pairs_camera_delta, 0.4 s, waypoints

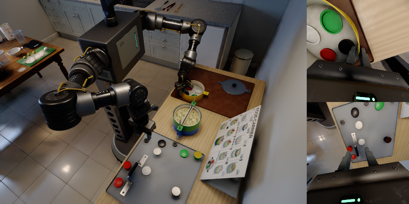R -42 158 830, 7 66 75, 86 33 -38, 42. L 220 -66 1342, 7 66 75, -93 32 -20, 15. Base. Camera 1013, -7 -66 -75

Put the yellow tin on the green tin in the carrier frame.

R: position x=+0 y=+1 z=+0 rotation rx=-0.1 ry=+0.4 rz=+0.2 | L: position x=+0 y=-1 z=-1 rotation rx=-0.2 ry=+0.0 rz=+0.0 grip=-15 | base forward=+0 left=+0 turn_left=+0.0
